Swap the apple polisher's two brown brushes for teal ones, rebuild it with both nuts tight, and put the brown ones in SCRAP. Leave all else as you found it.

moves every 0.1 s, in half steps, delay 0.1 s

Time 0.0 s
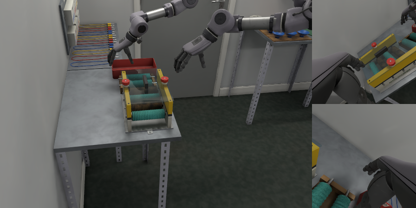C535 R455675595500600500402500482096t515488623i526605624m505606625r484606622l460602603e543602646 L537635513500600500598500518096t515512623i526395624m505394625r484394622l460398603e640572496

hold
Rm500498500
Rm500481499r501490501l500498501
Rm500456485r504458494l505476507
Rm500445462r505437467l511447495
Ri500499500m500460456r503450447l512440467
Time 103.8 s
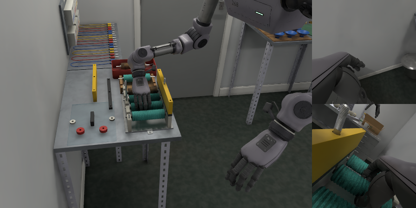C535 R492693522510599487520486403039t515520625i523573626m505574625r487573622l467571609e552630580 L567647384500600500588500548096t515512623i526395624m505394625r484394622l460398603e670584399

Rt501518496i500491498m500496499r500498499l500499500
Rt500505500i500497500m500499500r500499500
Rt500499500i500501500m500501500r500501500l500501500
hold
R501502502i500501500m500501500r500501500l500502500
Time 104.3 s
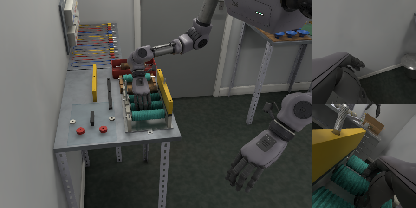C535 R492693522510599488520486403042t515518625i523575626m505575625r487574622l467571609e552630580 L567647384500600500588500548096t515512623i526395624m505394625r484394622l460398603e670584399

Rt500499500i500501500m500502500r500501500
Rt500497500i500502500m500504500r500503500l499503500
Ri500502500
Rt499496500m500504500r500501500
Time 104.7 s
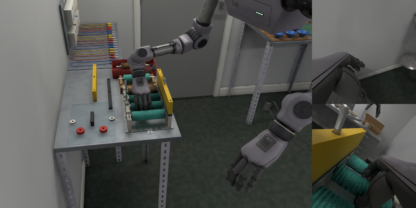C535 R492693522510599488520486403043t515518625i523577626m505575625r487577622l466574609e552630580 L567647384500600500588500548096t515512623i526395624m505394625r484394622l460398603e670584399

Rt499495500m500504500
Rm500505500
Rt499494500
Rt499494499m500506501
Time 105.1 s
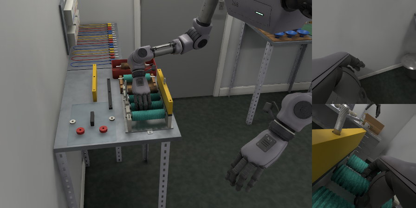C535 R492693522510599488520486403043t515518625i523578626m505576624r487577622l466575609e552630580 L567647384500600500588500548096t515512623i526395624m505394625r484394622l460398603e670584399

Rt500493499
R500498500m500506501
R500486500t499492500m500507501
R501468502t499492500
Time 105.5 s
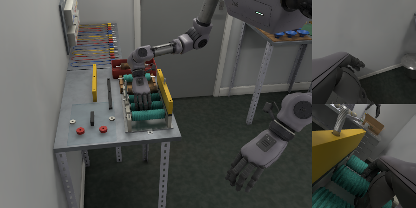C535 R492692522510599488520486403049t515515624i523578626m505579625r487577622l466575609e552630580 L567647383500600500588500548096t515512623i526395624m505394625r484394622l460398603e670584399

R500442508m500502500
R495426522500502500500t500502501m500496500l499502500
R488440557t501505501i500499500m500494500
R482466588499502498500t501506501
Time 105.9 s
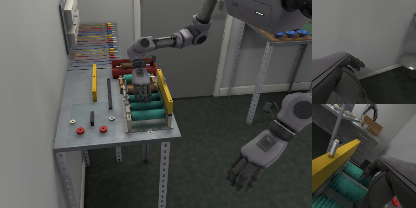C535 R491680527509599488519486403050t515513625i523577626m505579625r487577622l466576609e550626592 L567647383500600500588500548096t515512623i526395624m505394625r484394622l460398603e670584399

R479484607499502498500t500504500
R478496605499502498500
R481508594499502498500
R484518579
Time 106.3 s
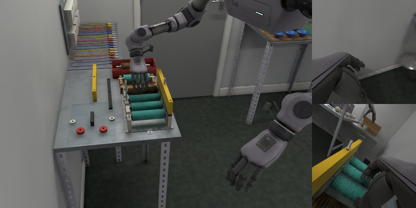C535 R487678548510599487518486403045t515517625i523577626m505576625r487577622l466577609e543610612 L567648384500600500588500548096t515512623i526395624m505394625r484394622l460398603e670584399

R489528546500502500500
R497530519
R501522502
hold
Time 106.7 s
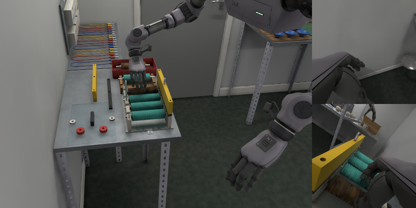C535 R486684554510599487517485402045t515517625i523577626m505576625r487577622l466577609e543610612 L567647383500600500588500548096t515512623i526395624m505394625r484394622l460398603e670584399

R500500500
hold
R500502500
R500512500
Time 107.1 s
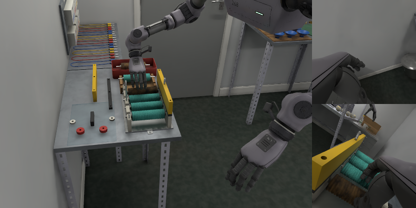C535 R486684554510599487517486402045t515517625i523577626m505576625r487577622l466577609e543610612 L567647384500600500588500548096t515512623i526395624m505394625r484394622l460398603e670584399

R500522500502500499500
R502534499
R502540499
R500536500
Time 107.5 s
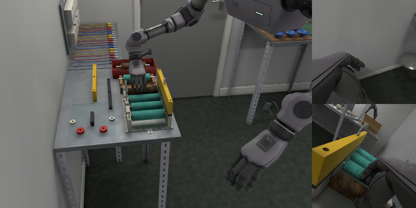C535 R486690554511599488517486402045t515517625i523577626m505576625r487577622l466577609e543614607 L567647384500600500588500548096t515512623i526395624m505394625r484394622l460398603e670584399

R500524500
R500512500
Rm500501500
hold
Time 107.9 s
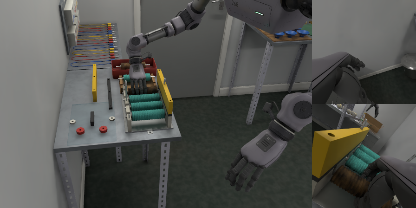C535 R486693554511599488517486402044t515516625i523577626m505575625r487577622l466577609e544616605 L567647384500600500588500548096t515512623i526395624m505394625r484394622l460398603e670584399

Rm500502500
Rt500502500i500497500m500498500r500498500l500499500
Rt500506500i499494500m500495500r500495500l501496500
Ri499494499m500501500
Rt500502500i500498500m500499500r500495500l501495500
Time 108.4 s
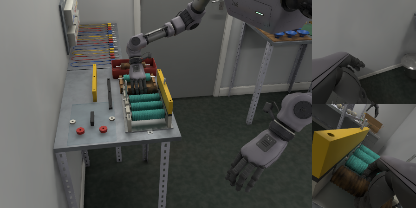C535 R486693554511599488517486402041t515517625i523573626m505574625r487574622l466574609e544616605 L567647384500600500588500548096t515512623i526395624m505394625r484394622l460398603e670584399

Rt501512498i500495499m500497499r500499500l501495500
Rt502521495i499490498m500495499r500498500
Rt502527493i499486497m500493498r500497499l500499500
Rl500499500
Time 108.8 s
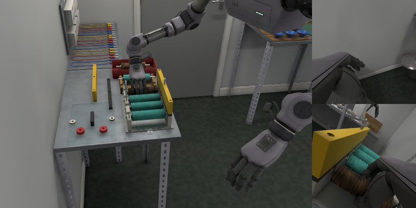C535 R486693554510599488517486402039t515519625i523573626m505574625r487574622l467571610e544616605 L567647384500600500588500548096t515512623i526395624m505394625r484394622l460398603e670584399

Rt502526493i499485496m500492498r500496499
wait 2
Ri499486497
hold
R500494500500500506500
R501488502497500511500
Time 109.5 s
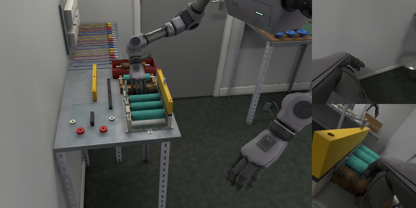C535 R486693554509599488517487402039t515519624i523573626m505573625r487573622l467571610e544616606 L567647383500600500588500548096t515512623i526395624m505394625r484394622l460398603e670584399

R502480501496500518500
R502476501497500519500
R504474501495500522500
R502476501495498522500
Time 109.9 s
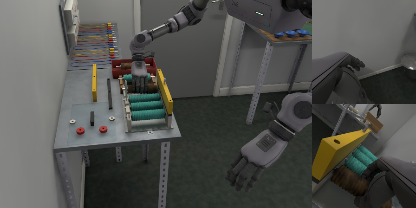C535 R486689554496599486519487403039t515519624i523573626m505573625r487573622l467571610e547610613 L567647384500600500588500548096t515512623i526395624m505394625r484394622l460398603e670584399

R498474501495498520500
R489474497496500518500
R472474495499500511500
R460472496
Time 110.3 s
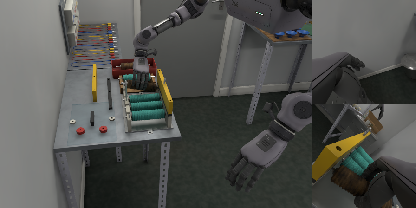C535 R483684554484597483521487403039t515519624i523573626m505573625r487573622l467571610e548605618 L567648384500600500588500548096t515512623i526395624m505394625r484394622l460398603e670584399

R459456511506500500500
R471446532512502497500
R480466565521504494500
R480492588528506495500
